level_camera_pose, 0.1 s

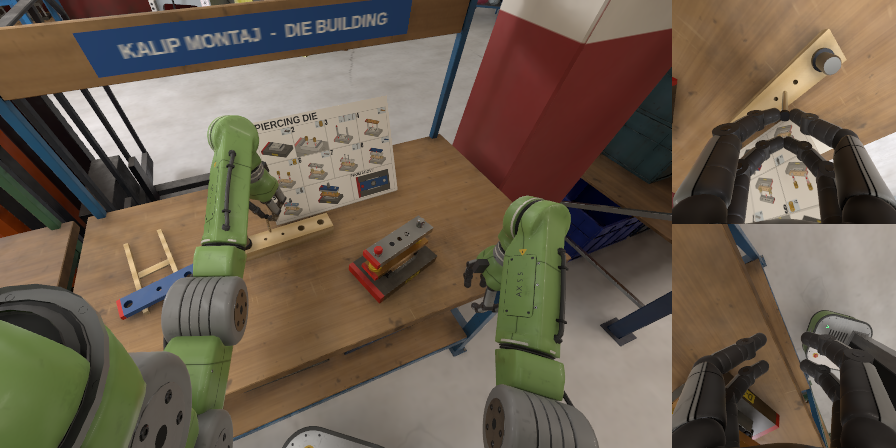R 331 630 321, 0 100 0, 2 0 -100, 38, tips 18 -26 146, 18 27 147, -18 27 147, -18 -27 147. L -171 566 524, 7 98 19, -93 0 37, 8, tips 19 12 146, 18 -12 146, -18 -6 145, -18 6 145. Base. Camera 708, 0 76 64, 100 0 0
R583657330500600500502500400038t500500500i500500500m500500500r500500500 L457641381507598519407500537008t500500500i500500500m500500500r500500500 B500500500

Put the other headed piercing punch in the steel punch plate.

R583657330500600500502500400037 L469638379505598519404500528000t500492497i500513494m500511495r500489495
